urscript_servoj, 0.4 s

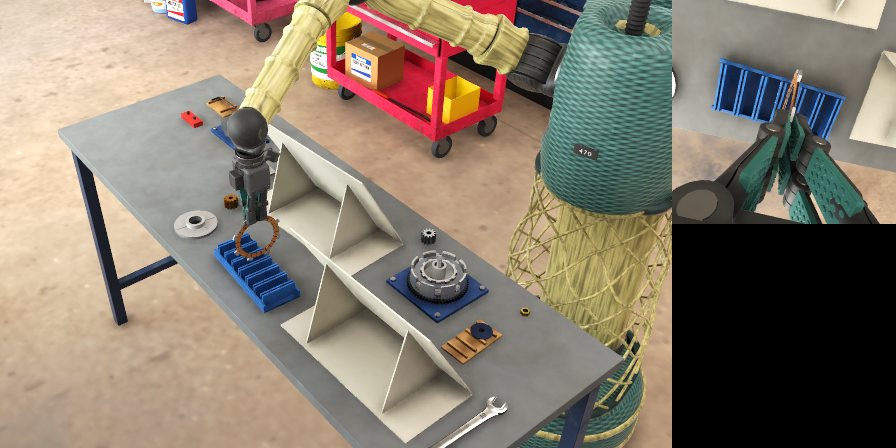R joints 132 46 25 81 -54 -66 29, 818 -522 194, 0 0 -100, 30 96 1, 2. Torso joints 676. Camera 1828 530 1301, -61 -49 -62, -62 78 -1
servoj([2.3025, 0.7943, 0.4295, 1.4207, -0.9442, -1.1515, 0.4985])
rq_move(250)
set_torso([0.676])

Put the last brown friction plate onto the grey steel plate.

servoj([2.4052, 0.7632, 0.4066, 1.5963, -0.9524, -1.1269, 0.6899])
rq_move(255)
set_torso([0.677])
